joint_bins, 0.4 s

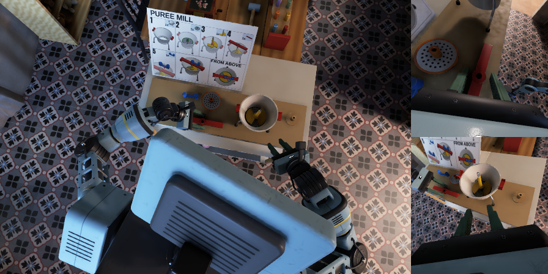R joints 64 49 -36 131 -122 75 17, 483 -160 195, 51 48 -71, 69 -73 0, 34. L joints 54 42 -43 103 -103 59 -38, 501 140 26, 21 -68 -70, -95 -31 0, 48. Torso joints 422. Base. Camera 265 27 1073, 17 7 -98, 38 -93 0

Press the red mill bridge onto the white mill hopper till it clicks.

128 128 128 128 128 128 128 78 128 127 127 127 127 128 128 19 128 128 128 128
